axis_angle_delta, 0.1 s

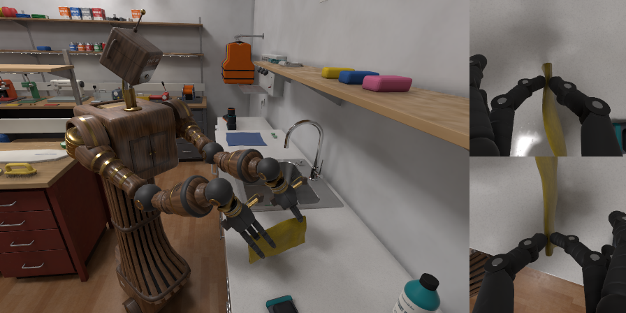R 753 -26 1052, 21 49 -85, 92 -40 0, 2, tips 0 -10 144, 23 78 145, 0 10 147, -23 78 145. L 832 146 1053, 41 35 -84, 75 -65 9, 1, tips 0 10 145, 23 -77 145, 0 -9 147, -23 -86 142. Camera 1066 -533 1609, -56 71 -43, 78 63 2

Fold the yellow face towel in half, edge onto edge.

right position: -2.1 1.0 -1.7; rotation: 0.86 -0.50 0.13 2.0; gripper: 0.0; thumb: 0.0 1.3 -0.5; index: 0.0 0.0 0.0; middle: 0.0 -2.1 -1.1; ring: 0.0 0.0 0.0
left position: -2.0 1.0 -1.7; rotation: 0.13 0.37 0.92 5.2; gripper: 0.0; thumb: 0.0 -1.4 -0.7; index: 0.0 -0.1 0.0; middle: 0.0 2.2 -1.1; ring: 0.0 0.0 0.0
